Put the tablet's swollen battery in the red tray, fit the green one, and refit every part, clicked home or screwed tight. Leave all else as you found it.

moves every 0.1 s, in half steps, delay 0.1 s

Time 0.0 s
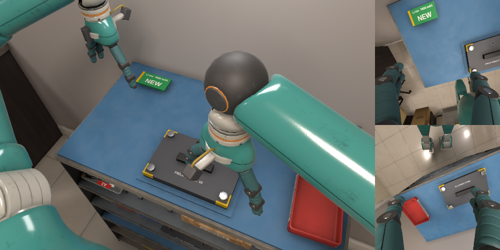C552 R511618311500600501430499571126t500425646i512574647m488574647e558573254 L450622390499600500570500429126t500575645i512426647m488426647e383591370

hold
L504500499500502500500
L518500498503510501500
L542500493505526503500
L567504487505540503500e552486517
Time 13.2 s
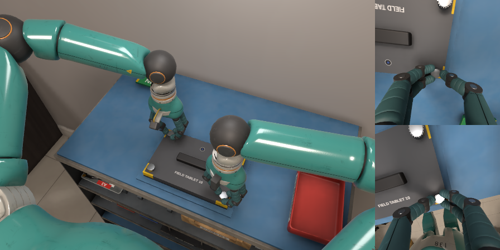C552 R515664325500600500579500438008t500488645i512512646m488513647e583602295 L481665371500600500407500537007t500512645i512487646m488488646e409585371

R501498502500530500500t500499500i500501500m500501500 L501500497500530500500t500501500i500499500m500499500
R501500502500558500500t500498500i500502500m500502500 L500500500500560500500t500502500i500498500m500498500
R501500502500586500500t500497500i500503500m500503500e498484494 L500500500501588502500t500503500i500497500m500496500e497508505
R503500501500606500500t500496500i500504500m500503500 L503500501501608502500t500504500i500496500m500496500
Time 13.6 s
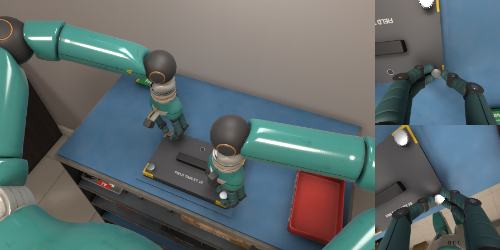C552 R515664325500600500556500417012t500486645i512514647m488516647e582602295 L482664371500600500423500564012t500515645i512485647m488486646e409586372

R502500499500612500500t500494500i500506500m500504499 L503500501500614500500t500505500i500495500m500494500
R502502499500616500500i500506499e496484495 L503502501500616500500i500497500
R502500499500616500500i500504499 L503500501502614499500i500498500m500497500
R501500497500614500500i500501500m500501500 L502498499502614499500e499512504
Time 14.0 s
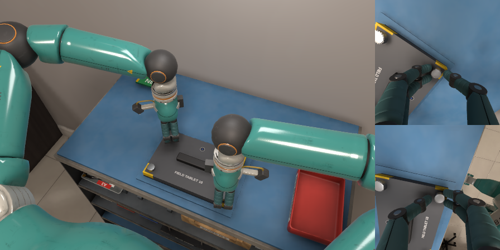C552 R516664325500600500473500404023t500480645i512520646m488520647e582598293 L482665371500600500498500600022t500520645i512481647m488481646e408590373

R503500497500614500500 L502500499503616501500
R503500497499614498500e496482495 L502500499501614502500
R501500497499616498500 L503500497501614502500
R499500498500614500500 L501500497500614500500
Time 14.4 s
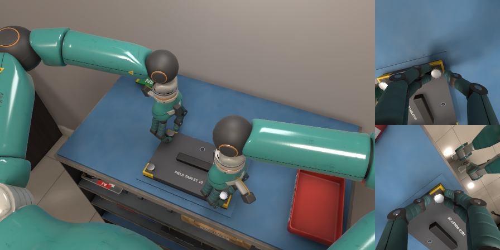C552 R516664325500600500409500458024t500479645i512520647m488520647e582595292 L483664371500600500575500566023t500520645i512480647m488480646e408593374

R501500497500614500500e496482495 L501502497500616500500e499512503
R501500497500616500500 L501500497502616499500
R499500496500614500500 L499500496503614501500
R497500497500614500500e492480496 L497500499501614502500
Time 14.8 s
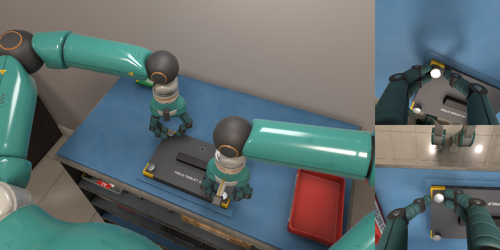C552 R516664324500600500410500543024t500479645i512520647m488520647e581591291 L483664370500600500599500483023t500520645i512480647m488480646e408596376

R497500499500616500500 L499500498500614500500
R497500499499614498500 L497500499500614500500e499510503
R497500499499614498500 L497500499501614502500
R497500499500614500500 L497500499501614502500
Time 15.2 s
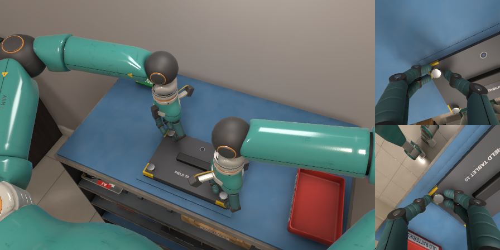C552 R516664324500600500475500597024t500479645i512520647m488520647e579588290 L482664369500600500551500414023t500520645i512480647m488480646e408600376

R498500501502614499500e491480497 L497500499500616500500e496510501
R496500501502616499500 L498500501500616500500
R496500501500614500500 L496500501502614499500
R498500501500614500500t500503500i500496500m500496500e487480500 L496502501500614500500t500497500i500504500m500503500e496510499
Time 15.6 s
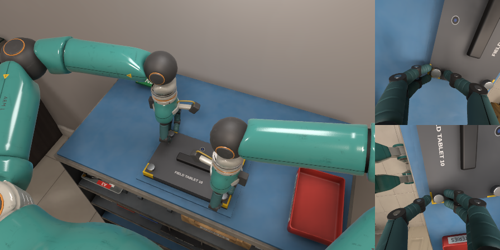C552 R515664324500600500559500581024t500479645i512520647m488520647e578584290 L482664369500600500466500406023t500520645i512480647m488480646e407602377

R499500503499614498500t500504500i500495500m500495500 L499500503501614502500t500496500i500505500m500504500
R499500503500612500500i500495500m500495500e485480499 L499500503503612501500i500505500m500504500
R501502502500596500500t500504500i500495500m500495500 L499502503500596500500t500496500i500505500m500504500
R501500502500574500500t500504500i500495500m500495500 L498500501500572500500t500496500i500505500m500504500
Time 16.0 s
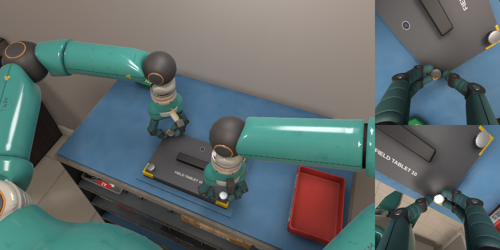C552 R515664325500600500600500509016t500483645i512515647m488516647e575580290 L482665370500600500407500463015t500517645i512484647m488484646e407605378

R500500500500540500500t500504500i500501500m500499500 L500500500501540502500i500501500m500504501
R497500499500508500500t500504501i500501500 L500500500501510502500t500496500m500499500
R497500499500472500500t500504498i500495498m500494498 L499500498500474500500t500496499i500506498m500503499e497494499
R499500498500442500500t500509495i500489496m500489496 L499500498499442498500t500490496i500511496m500508497
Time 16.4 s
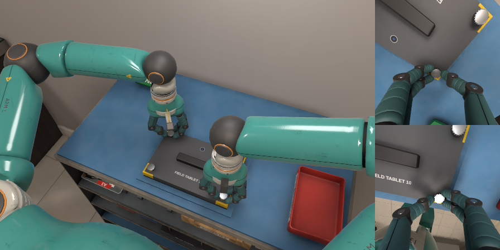C552 R515664325500600500599500488012t500486646i512515647m488516647e574578290 L482664370500600500401500484012t500514645i512485647m488485647e407606378

R501500497500414500500t500513493i500484494m500485494e507510502 L501500497499414498500m500510496e501488497
R501500497500394500500m500487495 L501500497500394500500t500490495i500511496m500510496
R499498498501388502500t500514494 L501500497500386500500t500489495m500510496
R501498497499386503500e510518499 L502500499497384499500t500488494i500512495m500510496e501486497
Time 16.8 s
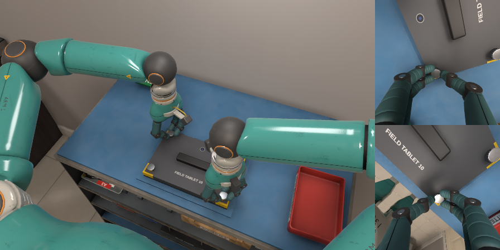C552 R515664324500600500584500554009t500487645i512512646m488513646e576581290 L482665369500600500434500425009t500513645i512487647m488487646e407604378

R502498499500384500500 L502498499499384498500t500486494i500513495m500512496
R502498499500384500500 L502498499499384498500t500485493i500513495
R502498499500384500500e509516501 L504500499499386498500
R502498499500386500500 L503498501500386500500
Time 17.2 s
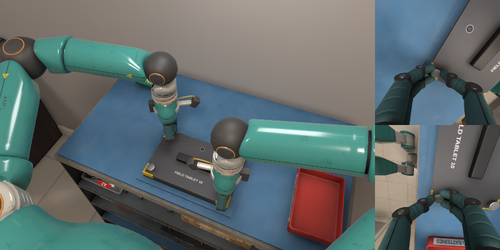C552 R515664324500600500512500599008t500487645i512512646m488512646e578586290 L482665369500600500516500401008t500513645i512488647m488488646e407602377

R503498501498386501500e508514499 L503498501500386500500e505480496
R503498501498386501500 L503500501499386498500
R503498501501386502500 L503498501499384498500
R503498503501384502500e506514500 L501498502497384499500e501486496
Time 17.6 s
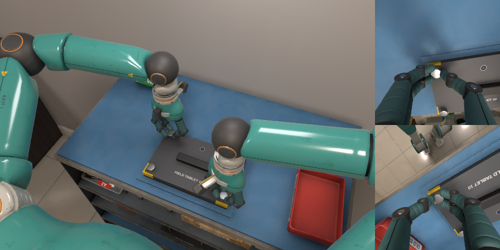C552 R516664324500600500432500573008t500487645i512512646m488512646e580589291 L483664370500600500586500449008t500513645i512488647m488488646e408598376

R501498504500384500500 L501500502499386498500
R501498504500386500500 L501500502499386498500
R501498504500386500500e504512505 L501498502499384498500e502486493
R499498504500386500500 L501498502500384500500t500487494i500511496m500510496
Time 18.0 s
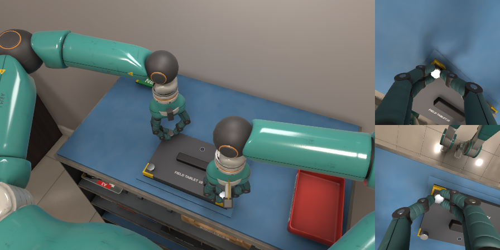C552 R516664324500600500400500495008t500487645i512512646m488512646e582593291 L483664370500600500594500533008t500513645i512487647m488488646e408596375

R499498504500384500500 L499500503500386500500t500485493i500513495m500512495e502480493
R499498504500384500500 L499500503499386498500
R497498505501386502500e501510504 L498498501499386498500
R497498503501386502500 L498498501497384499500
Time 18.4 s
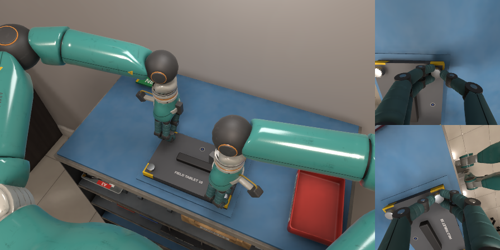C552 R516664325500600500440500420008t500487645i512512646m488512646e582597293 L482664371500600500535500594008t500513645i512488647m488488646e408592374

R497498503500386500500 L498500501497386499500
R496498501500386500500e500512506 L497500499500386500500e501478491
R496498501501384502500 L497498499500384500500
R496498501501386502500e501510504 L499500498500388500500
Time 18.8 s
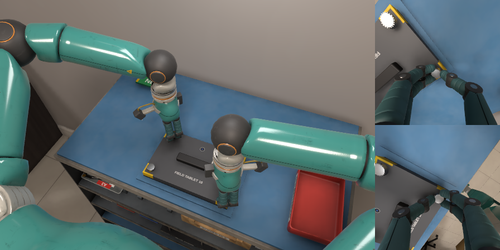C552 R515664325500600500523500403008t500487645i512512646m488513646e582600294 L482664371500600500451500587008t500513645i512488647m488488646e408588373

R498498501502404499500 L499500498499404498500
R498498501502428499500 L499498498499428498500
R498498501500458500500 L499498498500458500500t500487494i500510496m500509496
Lt500489496i500508497m500508497
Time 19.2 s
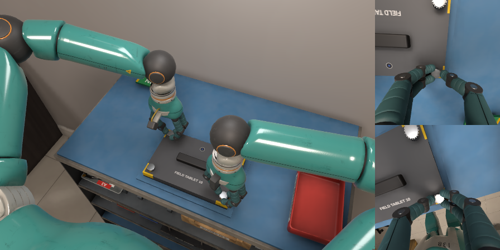C552 R515664325500600500577500436008t500487645i512512646m488513646e583602295 L481664370500600500408500540008t500513645i512488647m488488646e409585371

L500500500
hold
Rt500511495i500491496m500492497 Lt500491497i500506498m500506498
Rt500504499i500497499m500497499 Lt500497499i500502499m500502499
R501498502500506500500t500499500i500501500m500501500 L500500500500506500500t500501500i500499500m500499500
R501498502500530500500t500498500i500502500m500502500 L500500500500530500500t500502500i500498500m500498500
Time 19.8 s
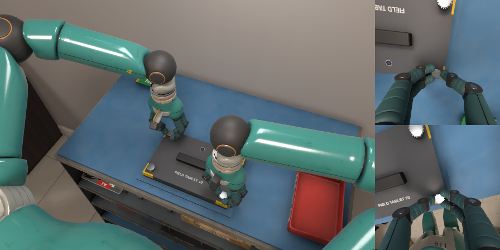C552 R515664325500600500579500438009t500487645i512513646m488513647e583603295 L482664370500600500407500537009t500514646i512487647m488487646e409585371

R501500502500558500500t500497500i500503500m500503500e501488496 L501500502500558500500t500503500i500497500m500497500
R501500502500586500500t500496500i500504500m500503500 L501500502500584500500t500504500i500496500m500496500
R503500501500606500500t500495500i500506500m500504499 L501500502501604502500t500505500i500495500m500494500e499510504
R502500499500614500500t500496500 L503500501501614502500
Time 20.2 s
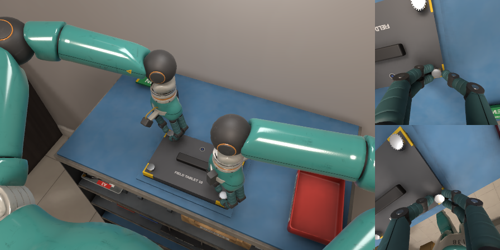C552 R515663325500600500547500412016t500484645i512516647m488517647e582601294 L482664370501600500430500571016t500517646i512484647m488484647e408587372

R502500499500614500500i500503500e498484494 L504500501500614500500m500497500
R504502499499614498500t500498500i500501500m500501500 L503500501502614499500
R504500499499616498500e496482495 L503500501502616499500
R501500497500614500500i500499500 L502500499501616502500
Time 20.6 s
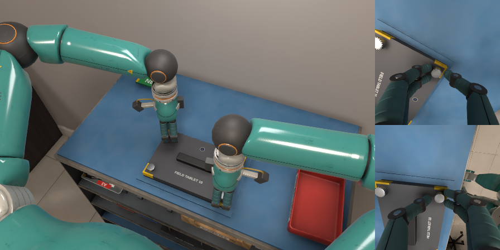C552 R516664325500600500463500407023t500480645i512521647m488520646e582598293 L482664371500600500509500600024t500521646i512480647m488480647e408591374

R501500497500614500500e498482492 L501500497501614502500e504512505
R501500497500616500500 L503500497502614499500
R501498497500616500500 L501500497502616499500
R501500497500614500500e496484495 L499502498501614502500e499510503
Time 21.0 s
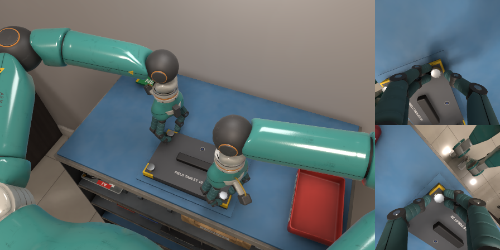C552 R516664325500600500405500469024t500479645i512520647m488520646e582594292 L483664370500600500582500557024t500521646i512480647m488480647e408594375

R499500498500614500500 L501500497501614502500
R499500496500614500500 L499500498501614502500
R499500496499614498500e493482498 L499500496500616500500
R497500497499614498500 L499500496500616500500
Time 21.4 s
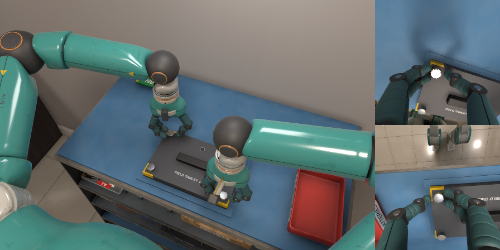C552 R516663324500600500415500553024t500479645i512520647m488520646e581591291 L483664370500600500596500473024t500521646i512480647m488480647e408597376

R496500499500616500500e491480499 L497500499502614499500e496512501
R497500499500616500500 L497500499500614500500
R497500499500614500500 L497500499501614502500
R498500501502614499500e491480497 L498500501503614501500e498508501
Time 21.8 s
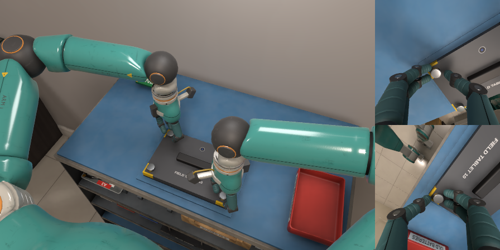C552 R516663324500600500487500599024t500479645i512520647m488520646e579587290 L482664369500600500541500409024t500521646i512480647m488480647e407600377

R498500501499616498500 L498500501500616500500
R496500501500616500500 L496498501500616500500
R497500503502614499500t500503500i500496500m500496500e489482499 L496500501501614502500t500495500i500505500m500504500e496510501
R499500503499614498500t500504500i500495500 L498502501501614502500t500494500i500506500m500505500
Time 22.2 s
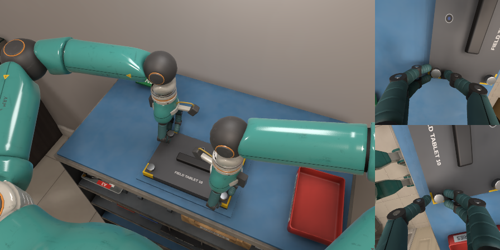C552 R515664324500600500567500574024t500479645i512520647m488520646e577583290 L482664369500600500456500410024t500521646i512480647m488480647e407603377

R499500503500612500500t500504500i500495500m500495500e487478498 L499500503500612500500i500506500m500505500
R501500502500596500500t500504500i500495500m500495500 L499500503500596500500t500494500i500506500m500505500
R500500500500572500500t500504500i500495500m500495500 L499500503502574499500t500494500i500504500m500505500
R500500500500540500500t500504500i500499500m500501500 L500500500500540500500t500494500i500502499m500502500
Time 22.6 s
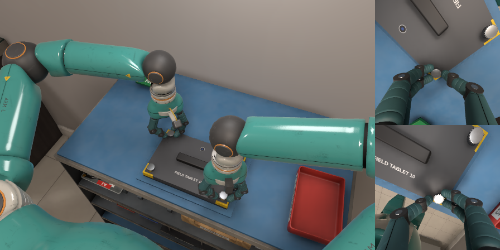C552 R515663325500600500600500502015t500483645i512515647m488516647e575579290 L481664370500600500405500470013t500515646i512485648m488485647e406606378

R498500501500508500500t500504501i500501500m500501500 L500500500501508502500t500494497i500507497m500504498
R497500499500472500500t500502499i500496499m500496499 L500502500500474500500t500489494i500512495m500508496e499492498
R499500498500442500500t500507496i500490496m500489496e503506501 L499502498500442500500t500489494m500509496
R501500497500414500500t500512493i500485494m500485494 L501500497500414500500m500508497
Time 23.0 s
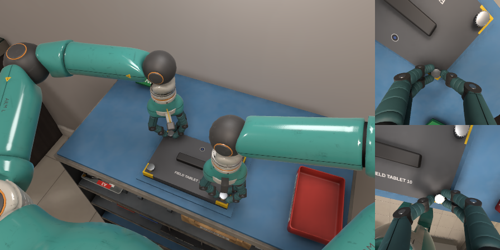C552 R515663325500600500600500493012t500487646i512515647m488516647e575579290 L481664370500600500402500479009t500513646i512486647m488487646e406606378

R501500497500394500500t500514494i500485494m500487495 L501500497499394498500
R501498497501388502500t500511495i500488495m500490496e511520501 L501498497499386498500t500489495e501488496
R501498497501386502500t500513494i500488495m500489496 L503498497500386500500t500487494i500512495m500509497
R501498497500384500500t500514494i500488495e509516501 L504500499500384500500t500485493i500513495m500510496
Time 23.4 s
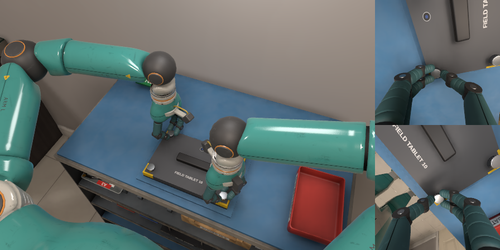C552 R515664324500600500578500562009t500487645i512512646m488513646e577582290 L482664369500600500443500418009t500513645i512487647m488487646e407603377

R502498499500384500500 L504500499499384498500m500511496e501488497
R502498499498386501500 L503498501499386498500
R503498501498386501500 L503498501499386498500e501484496
R503498501500384500500e505516503 L503498501499384498500
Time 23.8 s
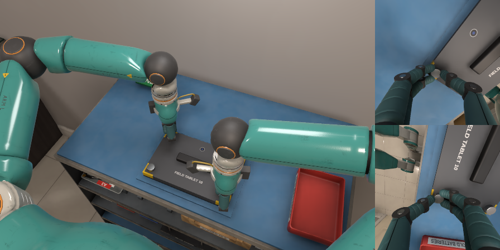C552 R515664324500600500512500599009t500487645i512512646m488513646e579586290 L482664369500600500516500401008t500513645i512487647m488487646e408601377

R503498501501384502500 L503498501499384498500
R503498503501386502500e504514501 L503500503497384499500
R503498503500386500500 L503498503497386499500
R501498504500384500500 L501498502500386500500e504482494
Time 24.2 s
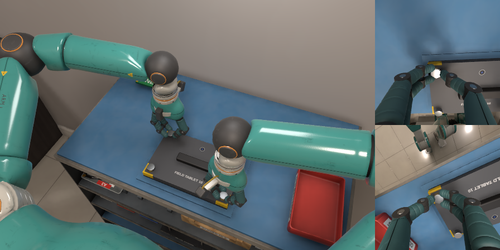C552 R516664324500600500424500565009t500487645i512512646m488513646e581590291 L483664370500600500591500459008t500513645i512487647m488487646e408598376

R501498504500384500500 L501500502500384500500
R501498504500386500500e503510503 L499500503499384498500
R499498504500386500500 L499498503499386498500
R499498504500384500500 L499498503500386500500e502480493
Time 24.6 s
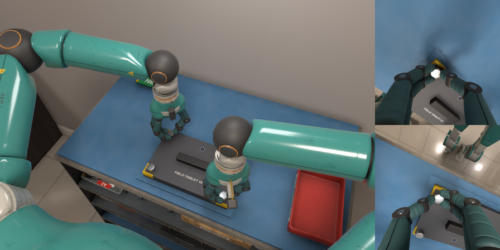C552 R516664324500600500401500484008t500487645i512512646m488513646e582594292 L483664370500600500590500543008t500513645i512487647m488488646e408595375

R499498504500386500500 L499500503498386501500
R497498505500384500500e504512505 L498498501499384498500
R497498503501384502500 L498498501499384498500
R497498503501386502500e501512504 L497500499499386498500e499480492
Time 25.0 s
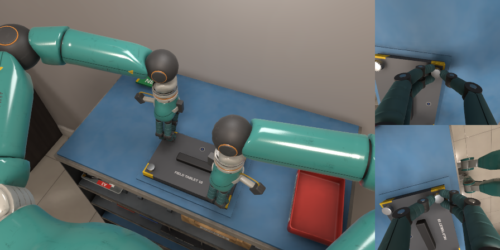C552 R516664325500600500450500414008t500487645i512512646m488513646e582597293 L482664371500600500524500597008t500513645i512487647m488488646e408591374

R497498503500386500500 L497498499500384500500
R496498501500384500500e500510506 L497498499498384501500
R496498501500388500500 L499500498497388499500
R498498501500404500500 L499498498499406498500
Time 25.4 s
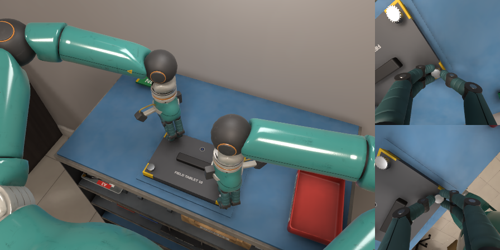C552 R515664325500600500534500406008t500487645i512512646m488513646e582600294 L482664371500600500441500581008t500513645i512487647m488488646e409588372

R498498501501426502500 L499498498500426500500
R498498501501458502500 L499500498500458500500
L499500498500486500500
Lt500486494m500508497
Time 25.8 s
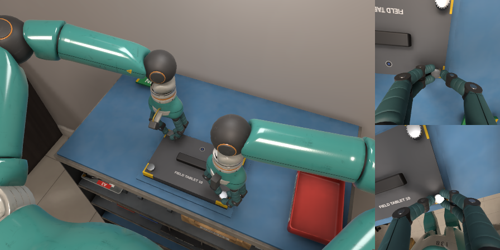C552 R515664325500600500578500438008t500487645i512512646m488513646e583603295 L481664370500600500408500538008t500513645i512487647m488488646e409586371

Lt500488494i500510496m500507497
Rt500510496i500490497m500491497 Lt500490496i500508497m500506498
Rt500504499i500497499m500497499 Lt500496499i500503499m500502499
R498498501502506499500t500499500i500501500m500501500 L500500500500506500500t500501500i500499500m500499500e501494497
R501498502502530499500t500498500i500502500m500502500e496490499 L500500500500530500500t500502500i500498500m500498500
R501500502500558500500t500497500i500503500m500503500 L500500500500558500500t500503500i500497500m500497500
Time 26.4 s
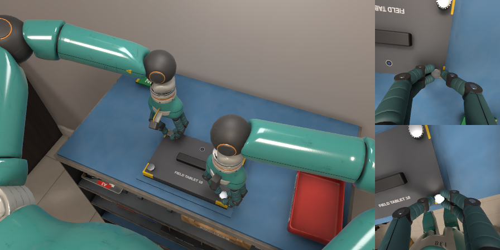C552 R515663325500600500578500437011t500486645i512513647m488515647e583603295 L481664370500600500408500539010t500514646i512486647m488487646e409585371

R501500502498586501500t500496499i500504499m500503499e499486496 L501500502501586502500t500503500i500496500m500496500
R503500501500606500500t500495500i500506499m500504499 L503500503503604501500t500505500i500494500m500494500
R502500499500614500500i500506499 L503500503502612499500i500496500
R502500499500616500500t500497501i500503500m500502500e496484495 L503500501500616500500m500497500
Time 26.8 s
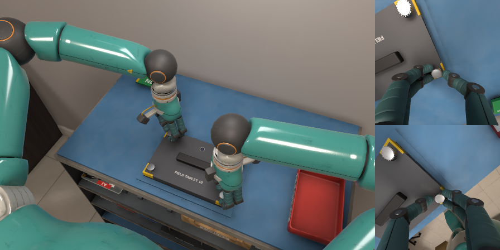C552 R515663325500600500528500404019t500482645i512517646m488518646e582600294 L482664371500600500446500584018t500518646i512482647m488483646e409588372

R502500499499616498500 L503500501501616502500e497512505
R504500499499614498500 L502500499503614501500
R503500497500614500500 L502500499502614499500
R501500497500616500500e499482492 L502500499501616502500
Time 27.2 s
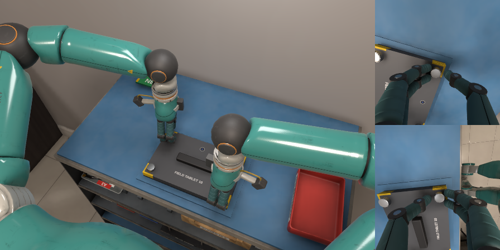C552 R516663325501600500444500417024t500479646i512521646m488520646e582597293 L482664371500600500530500595024t500521646i512480647m488480646e408592374

R501500497500616500500 L501500497501616502500
R501500497500614500500 L501500497500616500500e503510503
R501500496500614500500 L501500497500614500500
R499500496500616500500e494482496 L501500497502614499500
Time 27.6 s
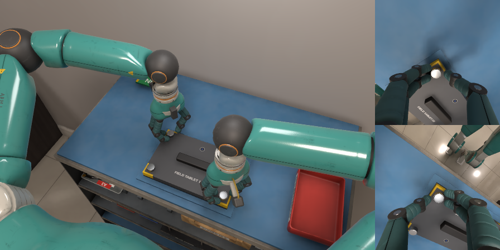C552 R516663325500600500401500490024t500479646i512521646m488520646e582594291 L483664370500600500593500537024t500521646i512480647m488480646e408595375

R497500499500614500500 L499502496501614502500
R499500498499614498500e493482498 L499500496501616502500
R499502496499616498500 L499500498500616500500
R497500497500614500500e492480496 L497500499500614500500e497510503
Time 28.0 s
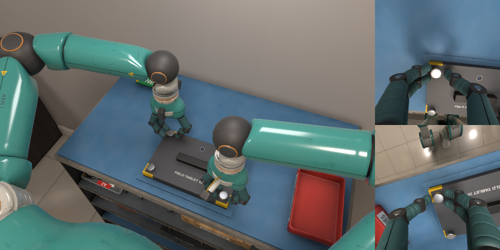C552 R516663324500600500429500570024t500479646i512521646m488520646e580590291 L483664370500600500588500453024t500521646i512480647m488480646e408598376

R496500499500614500500 L497500499502614499500
R498500501500616500500 L497498499502614499500
R498500501500616500500e491482497 L496500499501616502500e499510503
R498500501501614497500 L498500501501614502500
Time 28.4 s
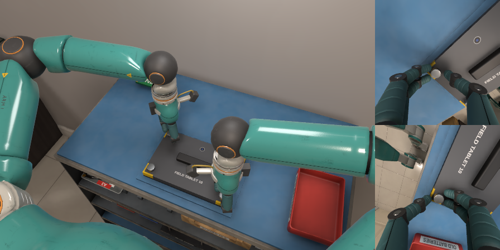C552 R515664324500600500508500600024t500479646i512521646m488520646e579586290 L482664369501600500520500402024t500521646i512480647m488480646e407601377

R496500501501614497500 L498500501501614502500
R496500501500616500500t500504500i500497500m500497500e489480497 L496502501500616500500t500495499i500505499m500504500e497510503
R499500503500616500500t500505500i500496500m500496500 L499500503500616500500t500494499i500506499
R499498503500612500500t500505500i500496500m500496500 L499498503502612499500t500494500m500504500
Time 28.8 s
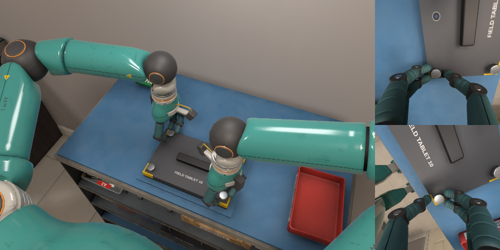C552 R515664324500600500582500558023t500480646i512520646m488520646e576582290 L482664369500600500438500422023t500520646i512481647m488480646e407604377

R501500502500594500500t500505500i500496500m500496500e489482497 L499500503501594502500t500496500i500505500m500505500
R501500502500572500500t500505500i500496500m500496500 L499502503501572502500t500496500i500504500
R501500502501540497500t500505500i500496500m500496500 L500500500500540500500t500495500i500499500m500505500
R500500500500508500500t500501499i500501500m500499500 L500500500500508500500t500499500i500501500m500499500
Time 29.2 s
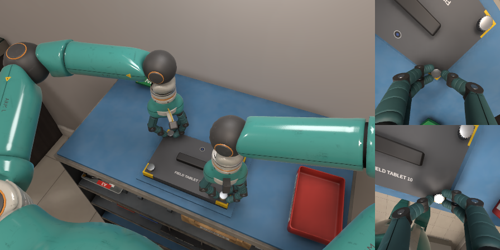C552 R515663325500600500599500490013t500486646i512516646m488516646e574578289 L482664370500600500402500482012t500515646i512486647m488486647e407606378

R500500500500472500500t500507497i500496499m500496499 L500500500500474500500t500494498i500506498m500504499
R500500500500442500500t500512494i500491496m500491496 L501502497500442500500t500490495i500511496m500508496e499490498
R499500498500414500500t500516492i500487495m500488495 L501502497500414500500t500489495m500509496
R501500497500394500500t500510495i500492497m500492497 L501500497499394498500t500488495i500510497m500509497
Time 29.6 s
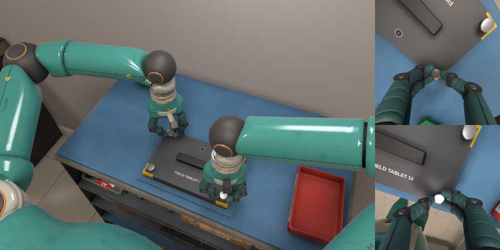C552 R515663324500600500600500506010t500487645i512515646m488514647e575579290 L481664370500600500406500466010t500514646i512486647m488486646e407605378

R502498499501388502500t500510496i500493498e512520498 L501500497499388498500t500488495i500511496m500509497e501486497
R502498499499386503500 L504500499499386498500t500487494m500510497
R502498499500386500500t500512495i500493497m500492497e510516499 L504500499499384498500t500486493i500512495m500511496
R503498501500386500500t500514494i500491496m500490496 L504500499497386499500t500485493i500513495m500512496e505486496
